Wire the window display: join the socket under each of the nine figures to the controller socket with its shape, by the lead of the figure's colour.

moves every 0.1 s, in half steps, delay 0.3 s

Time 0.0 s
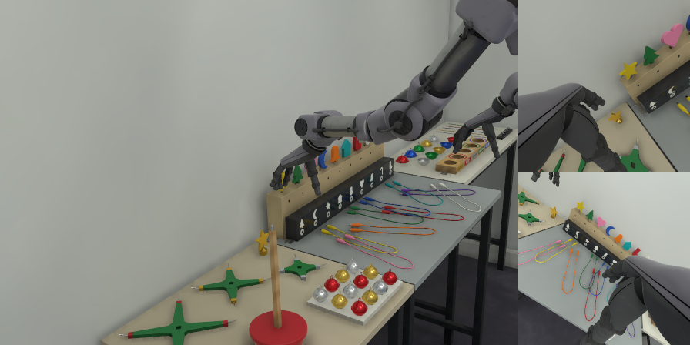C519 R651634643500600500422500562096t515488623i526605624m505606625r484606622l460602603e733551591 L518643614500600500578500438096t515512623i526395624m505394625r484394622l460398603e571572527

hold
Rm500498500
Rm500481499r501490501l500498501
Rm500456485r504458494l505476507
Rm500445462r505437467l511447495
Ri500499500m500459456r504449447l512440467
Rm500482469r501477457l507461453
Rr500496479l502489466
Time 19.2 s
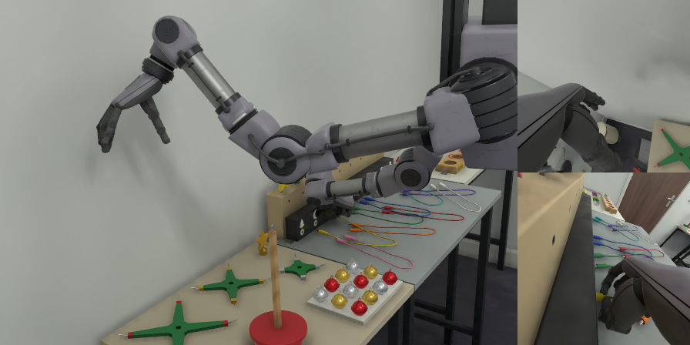C519 R550696675486597519590504544000t514541607i522556610m505545563r488543556l472540551e594631603 L430576523502599490598499518096t515512623i526395624m505394625r484394622l460398603e506579496

Rt502504498i499492496
R505500496t502500499i500497497m500500503r500499503l500499502
R508500494t502495501i501503499m500498507r500497506l500499504
R514498488t501492501i500507499m500500508r500499507l501497506
R522494480502500499500t501492501i501508501m500500506r500499506l501498506
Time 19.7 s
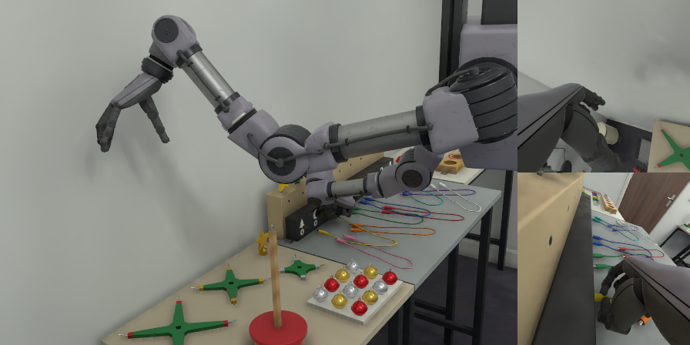C519 R551696675486597519590504544000t514540607i522555610m505545563r488543556l472540551e595631603 L430576523502599490598499518096t515512623i526395624m505394625r484394622l460398603e506579496

R530486472504500500500t500495500i500505501m500500505r500500505l500499505
R528476462508500503500i500501500
R506472448510502504500
R481474434513502505500
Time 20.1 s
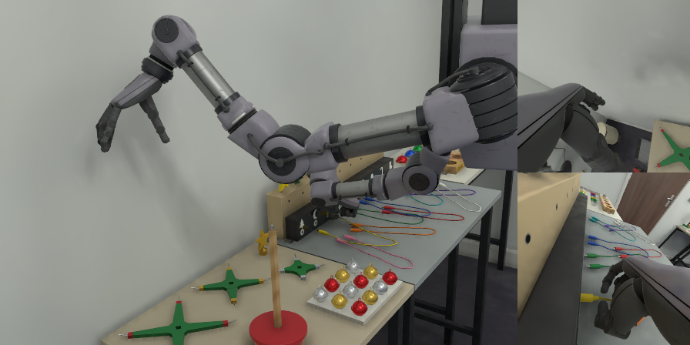C519 R554695673487597520590503544006t516532609i522562609m505544572r489540564l473537558e599633601 L430576523502599490598499518096t515512623i526395624m505394625r484394622l460398603e506579496

R461488427516502506500
R459502433515500505500
R467516447513500505500
R475520461513500505500
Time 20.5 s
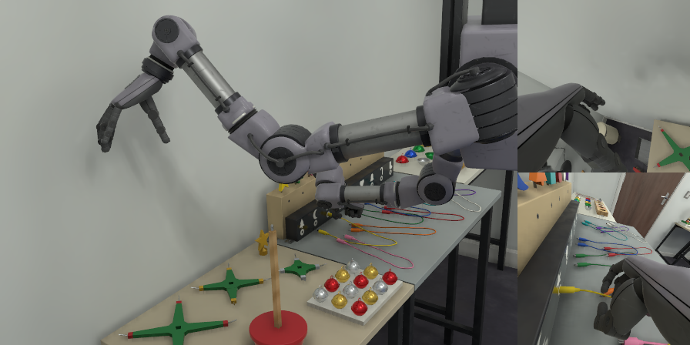C519 R554690662483595528590503543007t516531608i522562609m505543574r489540566l473538560e606637593 L430576523502599490598499518096t515512623i526395624m505394625r484394622l460398603e506579496

R485522474510502504500
R491518484508502503500
R495512493
R498506496503500501500
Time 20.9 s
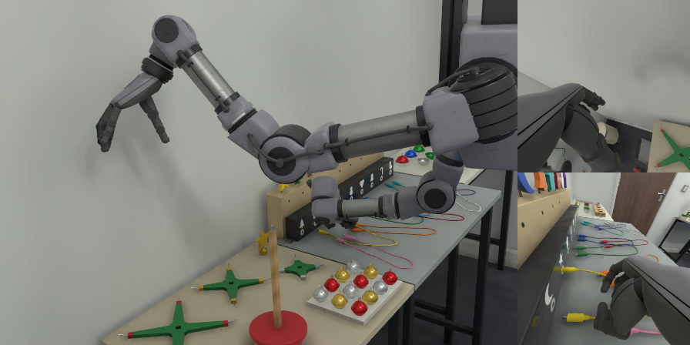C519 R548693651480591537590502543007t516531608i522562609m505543574r489540566l473538560e603639582 L430576523502599490598499518096t515512623i526395624m505394625r484394622l460398603e506579496

hold
hold
hold
R492504506
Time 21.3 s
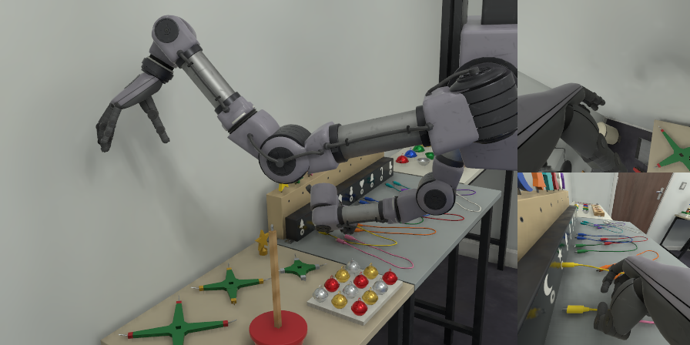C519 R547695650480589540591502542007t516531608i522562609m505543574r489540566l473538560e602639579 L430576523502599490598499518096t515512623i526395624m505394625r484394622l460398603e506579496

R481510512
R473516518
R475522517500498500500
R481524512
R490520508
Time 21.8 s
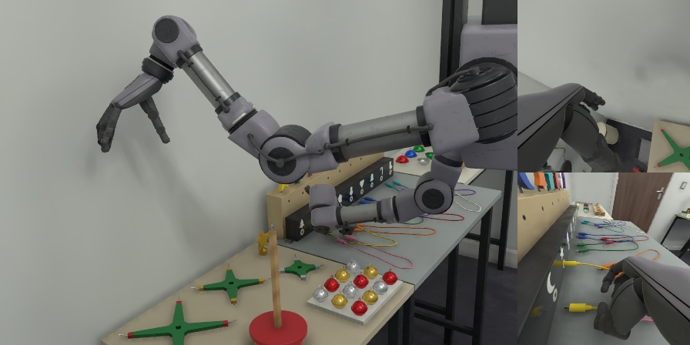C519 R545696651479589540591502542007t516531608i522562609m505543574r489540566l473538560e600638580 L430576523502599490598499518096t515512623i526395624m505394625r484394622l460398603e506579496

R495512504
R497506503
hold
hold
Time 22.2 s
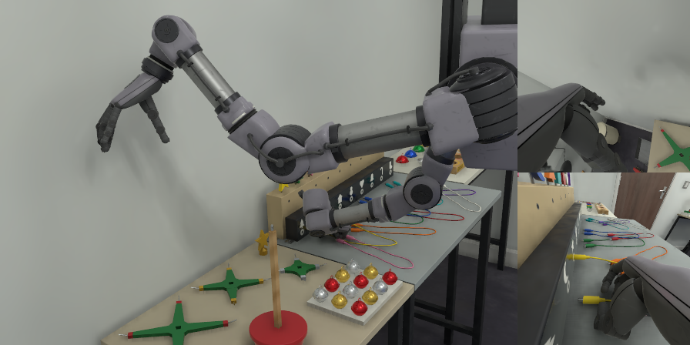C519 R541700654479589540590502543007t516531608i522562609m505543574r489540566l473538560e594636583 L430576523502599490598500518096t515512623i526395624m505394625r484394622l460398603e506579496

R501504497
hold
Rt500503500i500499500
R501506497t500506500i500496500
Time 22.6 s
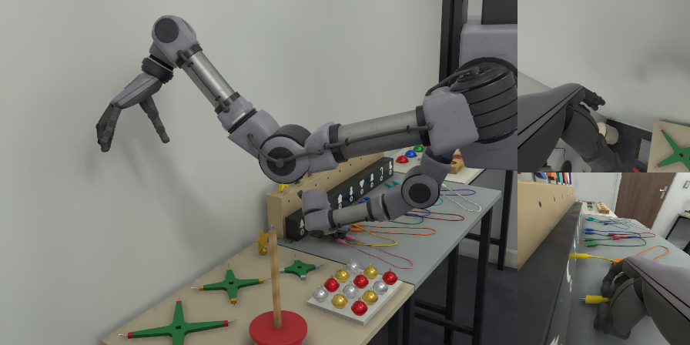C519 R541701654479590539590502543007t516531608i522562609m505543574r489540566l473538559e594636584 L430576523502599490598499518096t515512623i526395624m505394625r484394622l460398603e506579496

R501508497i500496500
Ri500495500
R501510497t500502500i500495500
Ri500495500
Rt500499500i500499499
